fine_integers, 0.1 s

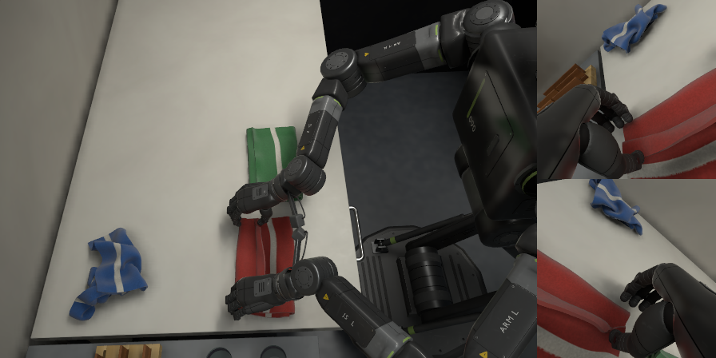R 555 11 839, 17 0 -99, 99 -1 17, 40, tips 15 19 124, 21 74 125, 4 74 125, -12 75 121, -28 77 109. L 554 212 837, 17 1 -99, -99 1 -17, 40, tips 15 -19 124, 21 -74 125, 4 -74 125, -12 -75 122, -28 -76 109. Base. Camera 483 540 1833, 2 -55 -84, -100 3 -4
55461,1057,83872,21439,21210,1873,3985,1497,1932,12430,2076,7403,12545,415,7430,12505,-1234,7472,12142,-2779,7672,10891,55387,21237,83745,-21189,21386,-1734,3976,1523,-1936,12424,2097,-7412,12526,433,-7411,12509,-1236,-7480,12182,-2756,-7638,10882,0,0,0

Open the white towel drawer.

57214,1037,84148,21429,21201,1901,4002,1485,1885,12465,2073,7397,12547,412,7422,12500,-1231,7478,12138,-2770,7679,10888,57046,21177,84100,-21188,21383,-1766,3944,1514,-1964,12405,2100,-7392,12524,436,-7405,12513,-1233,-7486,12179,-2755,-7643,10879,0,1,0
